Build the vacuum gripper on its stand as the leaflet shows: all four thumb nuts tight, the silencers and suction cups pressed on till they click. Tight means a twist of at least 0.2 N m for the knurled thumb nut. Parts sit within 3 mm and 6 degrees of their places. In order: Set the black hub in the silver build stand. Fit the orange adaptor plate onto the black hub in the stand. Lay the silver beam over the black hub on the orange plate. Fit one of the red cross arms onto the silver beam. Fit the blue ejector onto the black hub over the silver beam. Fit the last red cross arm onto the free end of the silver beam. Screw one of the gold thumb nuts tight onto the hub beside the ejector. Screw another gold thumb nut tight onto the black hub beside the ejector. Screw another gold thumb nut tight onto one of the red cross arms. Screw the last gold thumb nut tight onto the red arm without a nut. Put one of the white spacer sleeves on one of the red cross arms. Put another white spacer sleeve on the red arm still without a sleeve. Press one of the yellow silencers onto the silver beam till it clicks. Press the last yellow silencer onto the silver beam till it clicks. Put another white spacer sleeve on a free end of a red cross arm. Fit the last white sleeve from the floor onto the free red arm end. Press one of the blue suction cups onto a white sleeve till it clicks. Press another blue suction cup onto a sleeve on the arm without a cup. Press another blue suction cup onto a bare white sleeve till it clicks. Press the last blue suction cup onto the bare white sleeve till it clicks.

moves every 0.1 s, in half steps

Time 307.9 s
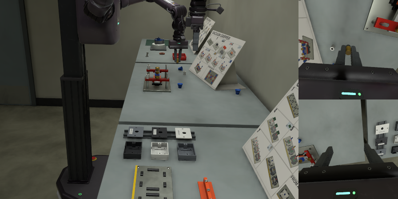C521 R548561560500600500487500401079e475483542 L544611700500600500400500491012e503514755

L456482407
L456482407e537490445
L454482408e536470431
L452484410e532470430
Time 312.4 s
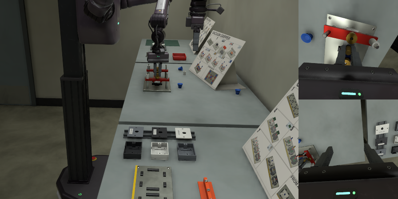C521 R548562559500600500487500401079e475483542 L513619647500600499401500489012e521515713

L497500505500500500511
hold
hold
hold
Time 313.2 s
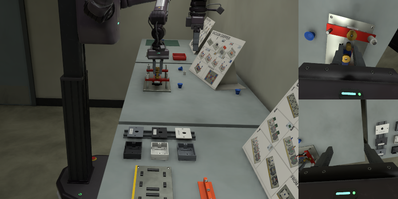C521 R548562559500600500487500401079e475483542 L514614648500600499401500489023e520512714

L507470513
L521478530
L538482551502500500503
L552484571500502500500
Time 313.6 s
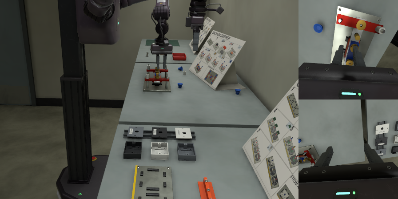C521 R548562559500600500487500401079e475483542 L520609656500600500401500490023e518509721

L560486581500502500506
L565494584e478488558
L567504582500500500507
L563514585
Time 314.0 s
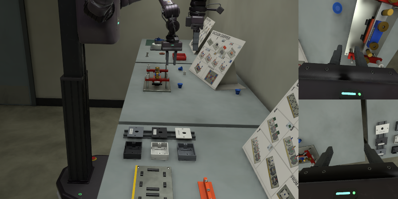C521 R548562560500600500487500401079e475483542 L535609674499600499400499490030e513507736

L558520590
L555518593502502498500
L553516593
L551516593500500500503
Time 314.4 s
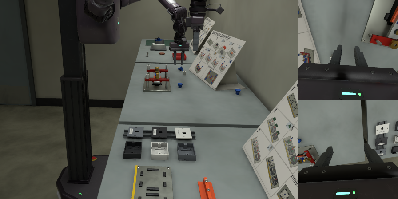C521 R548562560500600500487500401079e475483542 L548613694500600500400500491033e508509746

L550516592500500500500
L547518586
L541520575e492528520
L528522553e499534513
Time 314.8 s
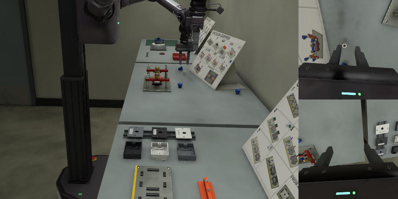C521 R548562560500600500487500401079e475483542 L558617712500600499400500491033e505513752

L515520534
L505512515
hold
L498498500
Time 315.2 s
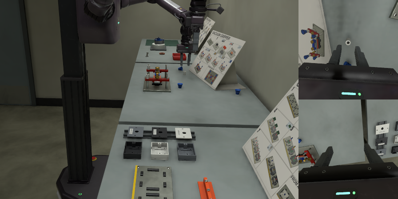C521 R548562560500600500487500401079e475483542 L559620715500600500400500491033e505515753

hold
L498502500
L500518498
L500534498500502500500
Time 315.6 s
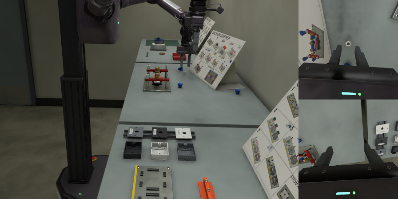C521 R548561560500600500487500401079e475483542 L559623715500600500400500491033e505516753

L498542498
L498540498
L498536500
L496530501
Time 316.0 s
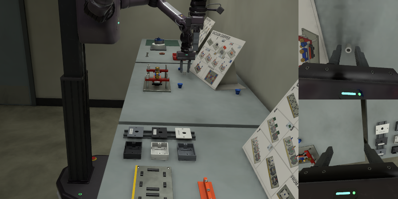C521 R548562560500600500487500401079e475483542 L559632714500600500400500492033e508521751

L498516500
L498504500
hold
L498498500500500500495
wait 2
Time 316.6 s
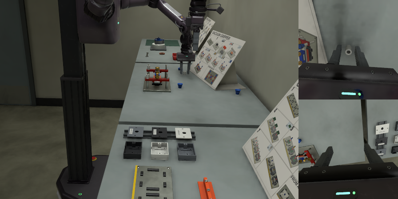C521 R548561560500600500487500401079e475483542 L559633714500600500400500492033e508522750

hold
hold
L498498500500500498495
hold
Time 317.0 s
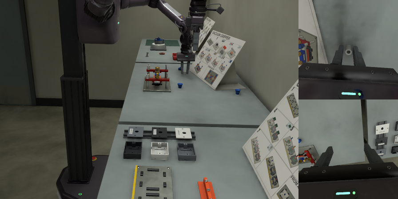C521 R548562560500600500487500401079e475483542 L559633714500600500400500492023e508522751

L496498501500500500495
hold
L498500500500500500495
hold
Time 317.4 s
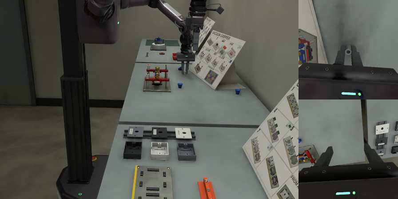C521 R548561560500600500487500401079e475483542 L559633714500600500400500492015e508522751

L498500500500500500495
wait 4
L498478500
L498456500
L498444500
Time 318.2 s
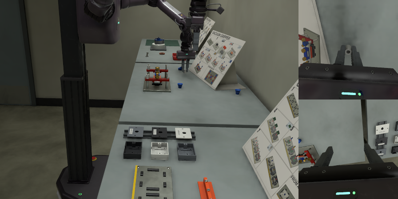C521 R548562560500600500487500401079e475483542 L559628714500600500400500492014e507520752

L496444499
L491454496500498500500
L481464488
L465468471500498500500
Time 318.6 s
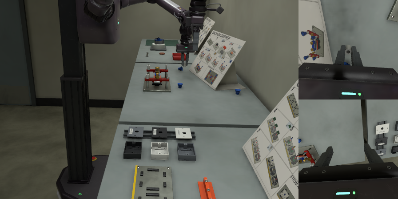C521 R548561560500600500487500401079e475483542 L557618713500600500400500491014e504515754

L450464456500496500500
L437462444e497478497
L431462437500498500500
L427464434500498502500
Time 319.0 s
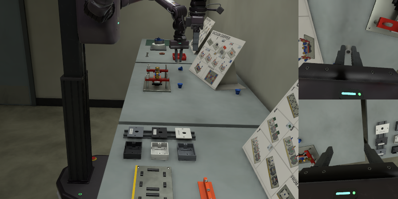C521 R548562560500600500487500401079e475483542 L545610701501600500401501489014e503511755

L429466433498496502500
L436474442
L444484451500498500500
L460496464500498500500
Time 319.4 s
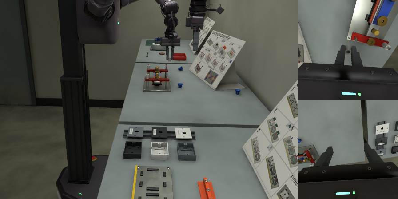C521 R548562560500600500487500401079e475483542 L531605688501600500401501487014e504509752

L473506477
L485506489
hold
hold
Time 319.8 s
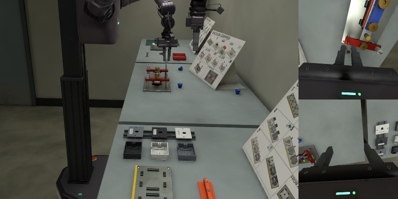C521 R548562560500600500487500401079e475483542 L528606684500600500401500486014e506509750

L498508502500500500490
L497516503
L498516500
L500510500
